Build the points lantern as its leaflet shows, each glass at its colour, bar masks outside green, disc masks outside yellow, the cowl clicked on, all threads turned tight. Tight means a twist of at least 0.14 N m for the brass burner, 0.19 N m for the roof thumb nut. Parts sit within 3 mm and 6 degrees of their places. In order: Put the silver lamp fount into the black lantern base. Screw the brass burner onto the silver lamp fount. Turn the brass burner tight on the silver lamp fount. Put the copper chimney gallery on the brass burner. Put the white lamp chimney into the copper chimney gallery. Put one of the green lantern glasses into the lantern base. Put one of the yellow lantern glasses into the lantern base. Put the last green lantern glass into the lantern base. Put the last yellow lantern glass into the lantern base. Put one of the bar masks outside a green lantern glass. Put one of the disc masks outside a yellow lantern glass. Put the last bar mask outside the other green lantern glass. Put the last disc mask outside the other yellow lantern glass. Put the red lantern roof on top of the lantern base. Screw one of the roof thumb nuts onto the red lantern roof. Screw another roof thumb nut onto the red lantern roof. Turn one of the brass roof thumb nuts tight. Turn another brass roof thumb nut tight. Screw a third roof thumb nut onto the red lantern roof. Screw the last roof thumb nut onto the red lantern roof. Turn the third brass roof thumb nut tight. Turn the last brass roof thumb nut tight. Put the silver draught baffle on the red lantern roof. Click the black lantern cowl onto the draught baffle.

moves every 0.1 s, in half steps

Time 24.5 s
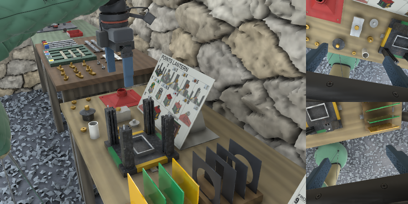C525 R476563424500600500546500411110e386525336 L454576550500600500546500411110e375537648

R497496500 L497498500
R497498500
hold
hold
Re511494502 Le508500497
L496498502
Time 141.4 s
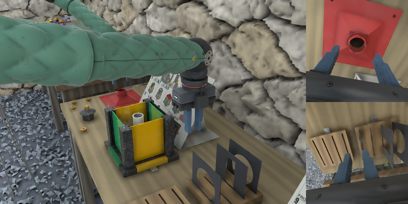C525 R524605425500600500589500545022e431519345 L451637604500600500589500545068e357526669

R532496403
R531496407
R522496432498502499500
R513496455
R506496478
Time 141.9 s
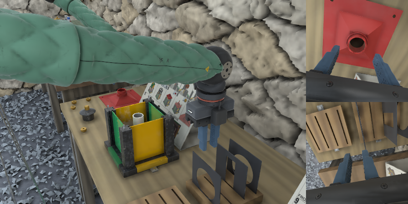C525 R531605407500600500590500544022e427513341 L451637604500600500589500545068e357526669

hold
R497496500
hold
R497498500
R498508509
R498522517
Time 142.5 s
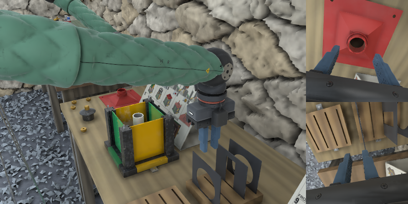C525 R531607407500600500590500544022e428514341 L451637604500600500589500545068e357526669

R501542530
R503556540e531556540
R503564542
R502560537
R498546520
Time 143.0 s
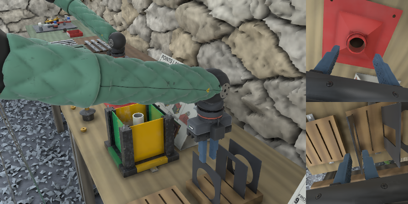C525 R533623416500600500590500544022e432524348 L451637604500600500589500545068e357526669

R496530507
R496514502
R497506500
hold
R497498500
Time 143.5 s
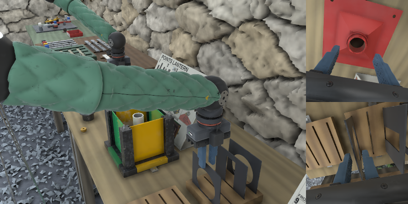C525 R533627416500600500590500544022e433527349 L451637604500600500589500545068e357526669

R497496500500500500478
R497496500
hold
hold
R497492500
R497476500
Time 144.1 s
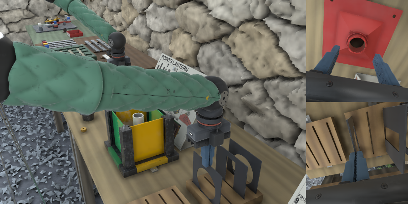C525 R533627416500600500590500544002e433527349 L451637604500600500589500545068e357526669

R496452502
R495422503500504500500
R489402509500508500500
R479410521500520500500
R468432533500530500500
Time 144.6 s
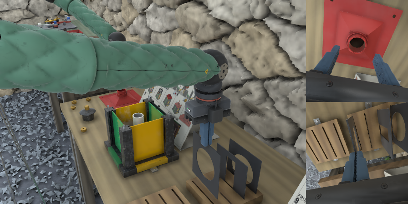C525 R531608418500600500593500538002e431519345 L451637604500600500589500545068e357526669

R462448541500536500500
R463454539500538500500
R463458539502540501500
R462460541502538501500
R460460542500538500500
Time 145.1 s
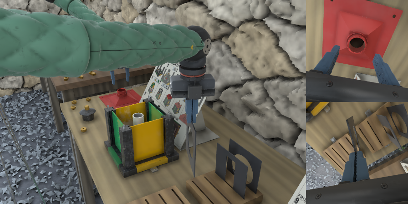C525 R521597429500600500600500503002e430516343 L451637604500600500589500545068e357526669

R462460541500538500500
R461458538500538500500
R461458538500538500500
R462458541500538500500
R462460541500538500500
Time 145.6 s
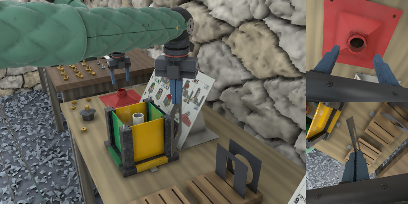C525 R512587439500600500595500469002e430515343 L451637604500600500589500545068e357526669

R462460541500538500500
R461460538500536500500e515512516
R461460538500538500500e518512519
R462458541500538500500e520514520
R462462541500538500500
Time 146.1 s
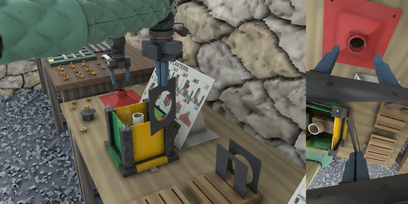C525 R502578450500600499578500438002e432515345 L451637604500600500589500545068e357526669

R462462541500538500500
R462468541500538500500
R463476539500536500500
R463500536500534500500
R467524532502530501500
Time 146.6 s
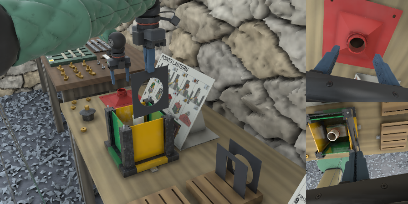C525 R494571459500600499555499417002e435518348 L451637604500600500589500545068e357526669

R479538521502520501500
R491538508500508500500
R496522502
hold
R496496502
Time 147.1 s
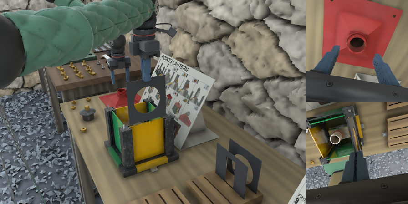C525 R491580463499600499545500411002e435522349 L451637604500600500589500545068e357526669

hold
hold
R497496500
R497500500
R497506500
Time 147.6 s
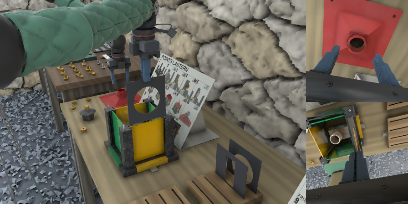C525 R491580463499600499545500411002e435522349 L451637604500600500589500545068e357526669

R497510503
R497510503
R497508500
R497506500
R497502500
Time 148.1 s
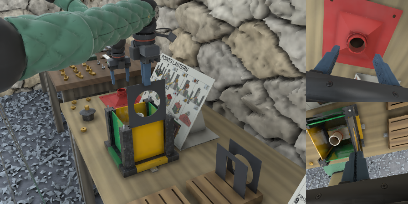C525 R491584463499600499545500411002e435523350 L451637604500600500589500545068e357526669

R497500500
hold
hold
hold
R497512500
R497534500
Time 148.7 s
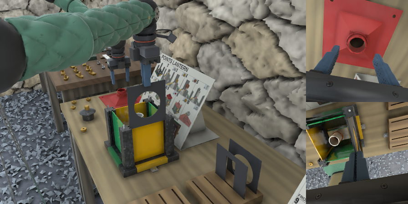C525 R491585463499600499545500411002e435524350 L451637604500600500589500545068e357526669

R494560500
R494578500
R497588500
R497590500
R497578500
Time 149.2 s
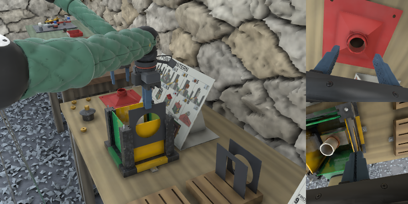C525 R491604463499600499545500411002e434532352 L451637604500600500589500545068e357526669

R497564500
R496544502
R497526500
R497514500
R497510500501500498520e506510511
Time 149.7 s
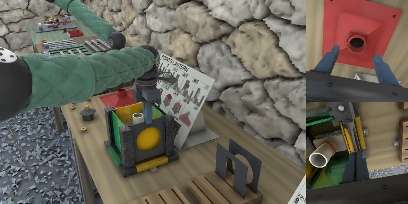C525 R491618463499600499545500411002e433536353 L451637604500600500589500545068e357526669

R497504500e508506509
hold
hold
R497494500
R500478497500498500500
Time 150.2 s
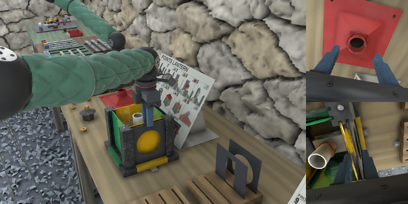C525 R491619463500600500545500411022e433536353 L451637604500600500589500545068e357526669

R507458492500494500500
R523448480500482500500
R538454469500470500500
R549466463500462500500
R551482460500460500500
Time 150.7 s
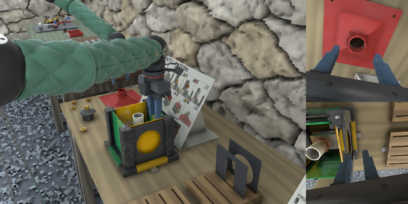C525 R497610458500600500558500419022e434529350 L451637604500600500589500545068e357526669

R551490460498460499500
R551492460498462499500
R551492460500462500500
R550492458500460500500
R550492458501460498500
